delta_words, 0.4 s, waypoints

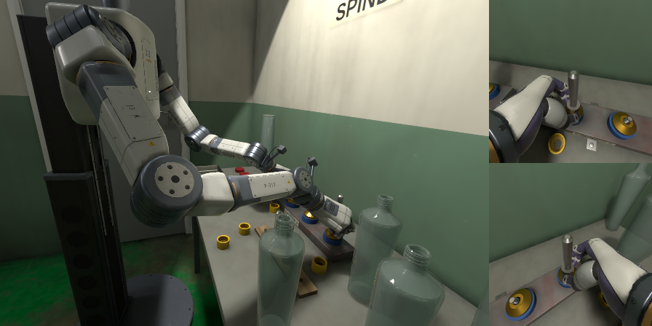R 286 363 572, 28 83 49, 87 0 -49, 21, tips 15 28 124, 24 64 125, 6 64 125, -10 40 65, -21 39 58. L 211 367 797, 44 83 -35, -63 0 -77, 24, tips 15 -24 125, 24 -62 125, 6 -63 126, -10 -40 66, -21 -39 60. Base. Camera 1166, 1 30 95, 100 -4 0

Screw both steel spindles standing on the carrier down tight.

R away 1 cw 3 close 17t503526490i498485495m499485494r500500495l501501496 L near 1 cw 3 close 18t501482495i499507497m500509496r500500497l500500497 B500500500
